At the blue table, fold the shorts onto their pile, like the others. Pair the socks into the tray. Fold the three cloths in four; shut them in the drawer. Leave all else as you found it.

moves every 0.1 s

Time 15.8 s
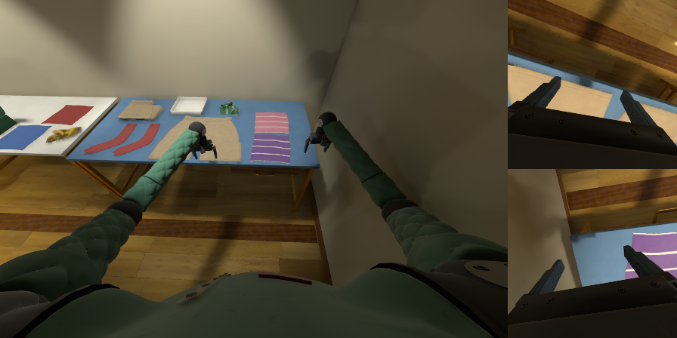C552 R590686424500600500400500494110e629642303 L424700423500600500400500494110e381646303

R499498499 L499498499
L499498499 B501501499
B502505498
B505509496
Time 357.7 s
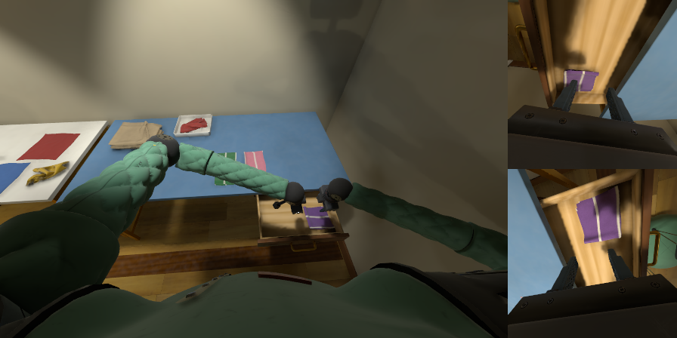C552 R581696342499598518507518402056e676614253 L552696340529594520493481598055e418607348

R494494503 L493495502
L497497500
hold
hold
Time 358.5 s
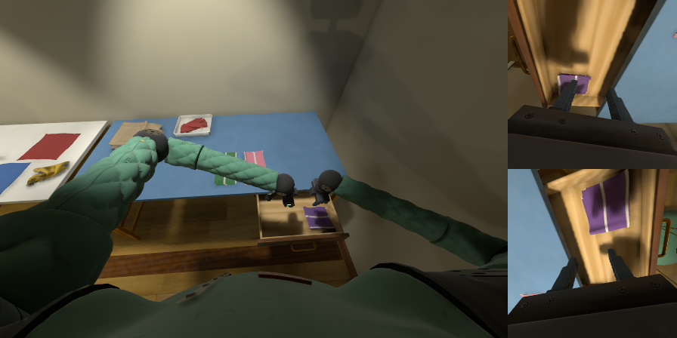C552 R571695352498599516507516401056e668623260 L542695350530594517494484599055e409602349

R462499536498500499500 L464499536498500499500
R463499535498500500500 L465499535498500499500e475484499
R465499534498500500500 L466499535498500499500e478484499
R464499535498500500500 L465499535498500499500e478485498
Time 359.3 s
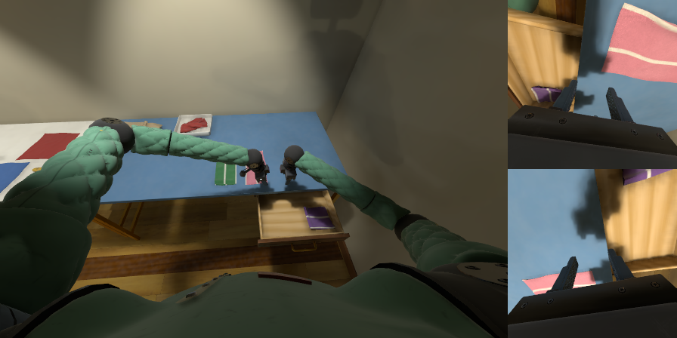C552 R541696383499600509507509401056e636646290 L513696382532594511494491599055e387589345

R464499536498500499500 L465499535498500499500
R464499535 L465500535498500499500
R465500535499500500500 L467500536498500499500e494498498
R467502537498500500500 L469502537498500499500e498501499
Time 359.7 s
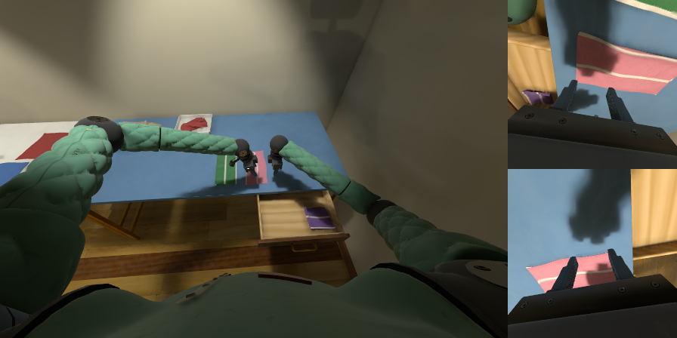C552 R528696397500600506507506400056e619648305 L501697395534594508494494600055e381586343

R471508539497500500500 L475507539498500500500
R474514540497500500500 L480513540497500500500
R479520538498500500500 L486518538497500500500
R481523535498500500500 L488523534497499500500e526525503
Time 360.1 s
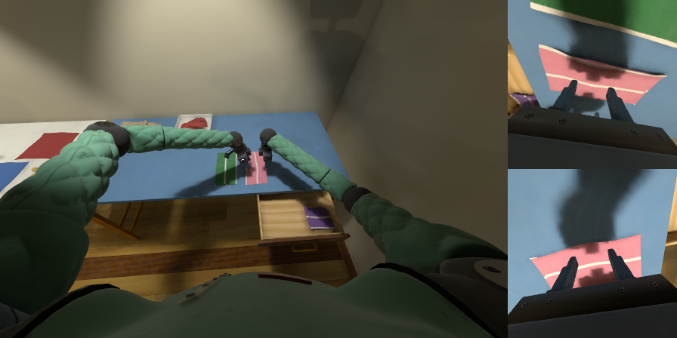C552 R516704416500600500507500400056e601647318 L492704414534594503494499600055e384590342

R488524520 L495524520e525523502
R494522506 L500521507e521521500
R500513498 L501511499
L501502497
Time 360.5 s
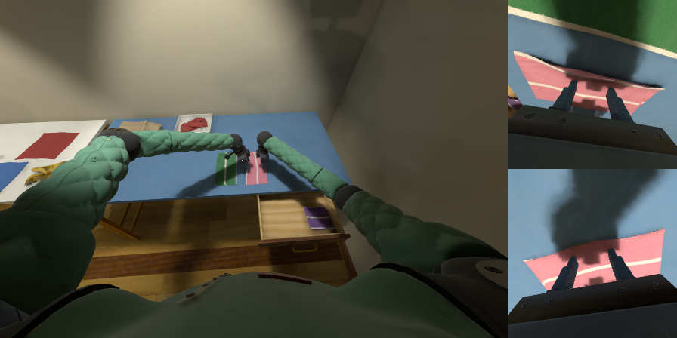C552 R514712419500600500507500400056e594647320 L491712418534594502493500600055e389596342

R500499499
hold
hold
hold
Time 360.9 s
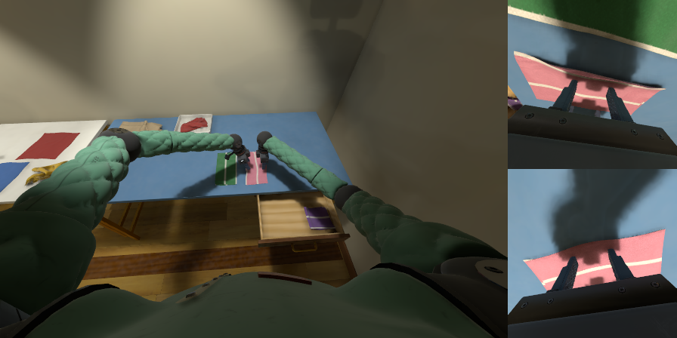C552 R514713419500600500507500400056e593648321 L491712418534594502493500600055e390597343

L501499499
R501498499
L501498499
hold
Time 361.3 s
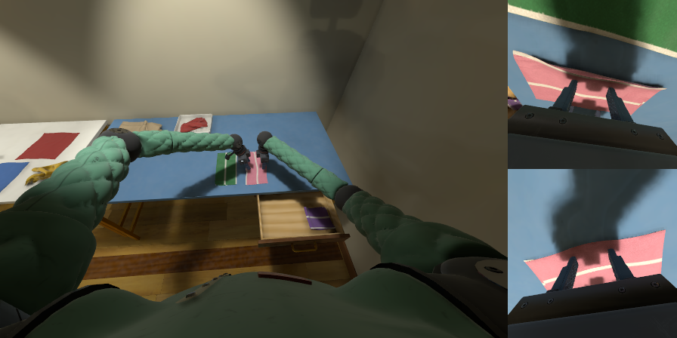C552 R514713419500600500507500400056e594648320 L491712418534594502493500600055e390597343

hold
hold
R500500500 L500500499
R500501500 L500501499
R500503499 L499502498
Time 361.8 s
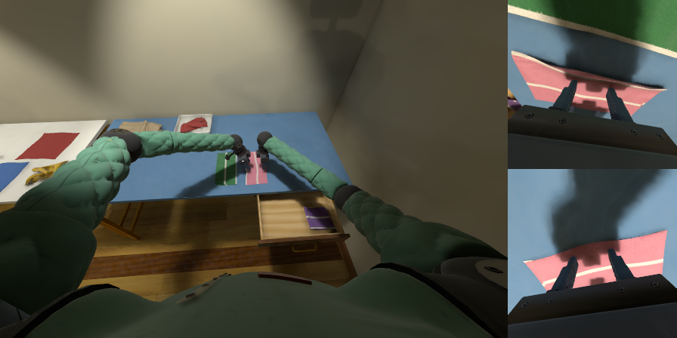C552 R514713420500600500507500400056e593648320 L491713418534594502493500600055e390597343

R500504499500499500500 L499503498
R500504499 L499504498500499500500
R500504500500499500500 L500504499
R500504500 L499504499500499500500
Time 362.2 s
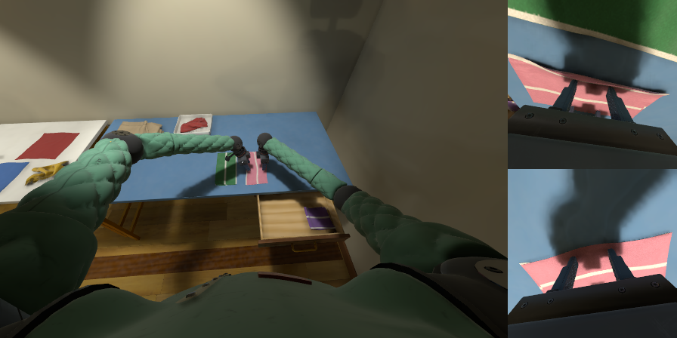C552 R514716420500600500508500400056e593648320 L491715418534594502492500600055e391599342

R499504499500499500500 L499504498
R499503499 L499503498501499500500
R500503499 L499503499
L499503499
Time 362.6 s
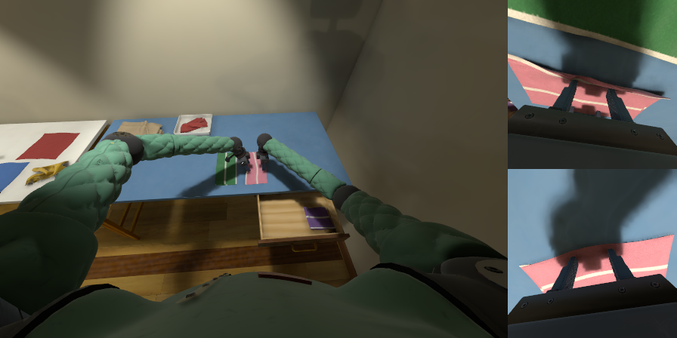C552 R514717421500600500509500400056e592648321 L491716418534594503491500600055e391600342

R500504499
hold
hold
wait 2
R500503499500500500494 L499503499500500501496
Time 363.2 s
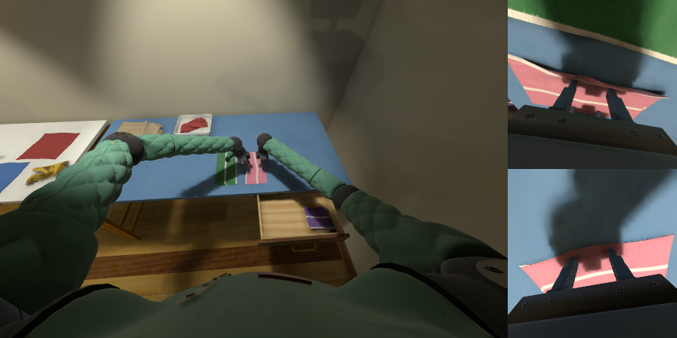C552 R514717421500600500509500400056e592648322 L491716419534594503491500600055e391600343

hold
hold
L500502498500500500500
hold
hold
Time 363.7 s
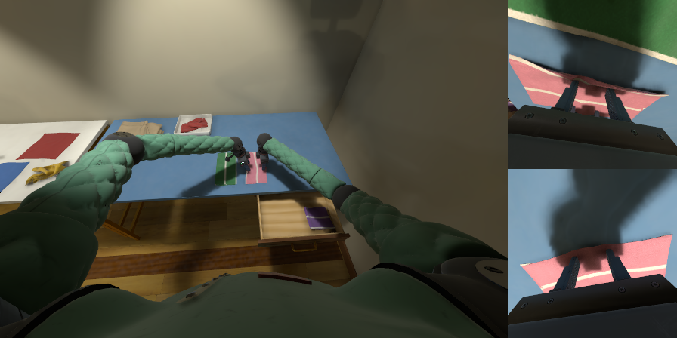C552 R514717421500600500509500400050e592648322 L491716419534594503491500600051e391600343

R500503498500500500495 L500502498500500500494
hold
hold
hold
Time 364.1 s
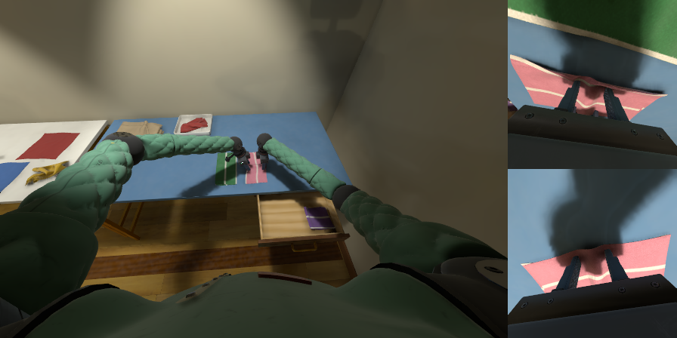C552 R514717421500600500509500400045e592648321 L491716419534594503491500600045e391600343

hold
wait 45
R501504498500500500494 L500503498500500500495
hold
hold
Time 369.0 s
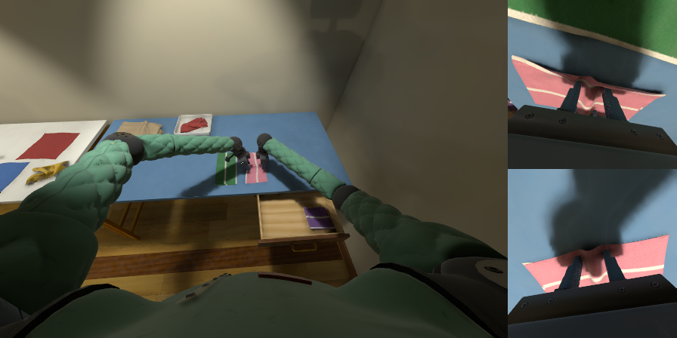C552 R514717421500600500509500400039e592648321 L491716419535594503491500600040e391600343

L499503498500500501497
hold
hold
R501503498500500500494 L500502498500500500497
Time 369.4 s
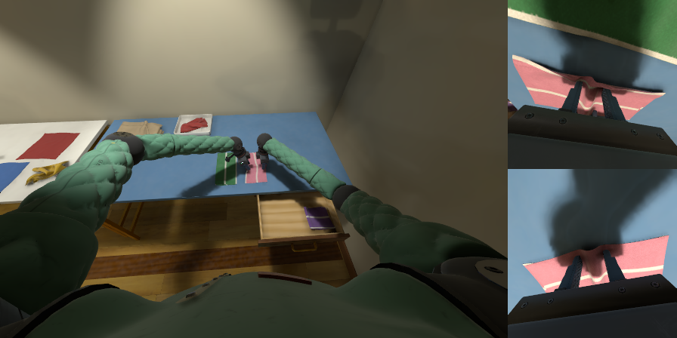C552 R514717421500600500509500400039e592648321 L491716419534594503491500600037e391600343

hold
L499503497500500500497
hold
R501504498500500500495 L499503498500500501497
